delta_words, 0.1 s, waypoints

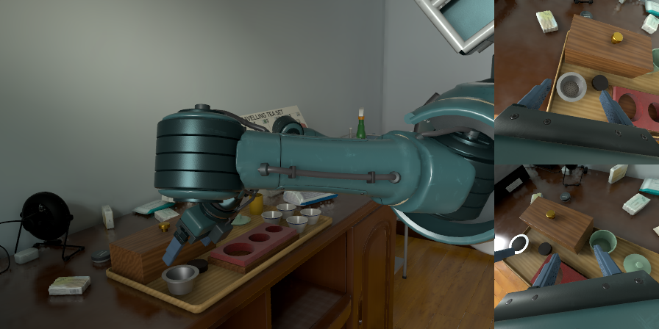R -56 304 1008, -70 71 -6, -8 0 100, 64. L -129 342 788, -50 77 39, 60 -1 80, 92. Base. Camera 438, -1 22 97, 100 4 0

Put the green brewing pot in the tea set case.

R left 2 down 3 away 6 tipaway 0 open 28 L right 0 cw 1 B500500500
